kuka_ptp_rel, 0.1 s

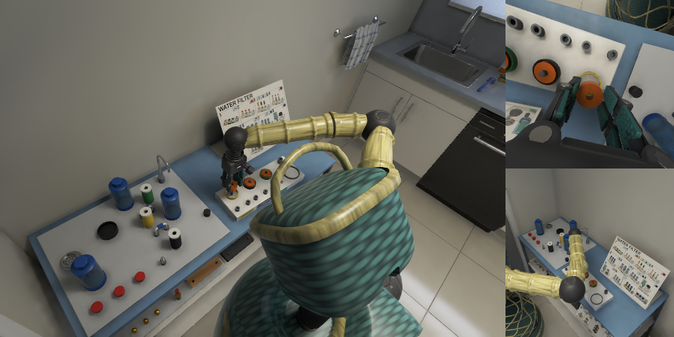R joints 104 47 73 120 96 80 -121, 627 -144 113, 0 0 -100, -21 98 0, 41. Torso joints 554. Camera -1 203 986, 56 -39 -73, -46 -88 11

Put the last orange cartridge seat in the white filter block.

PTP_REL {A1 -0.09, A2 0.06, A3 -0.11, A4 0.09, A5 -0.16, A6 -0.13, A7 0.04}
GRIP(28.8)
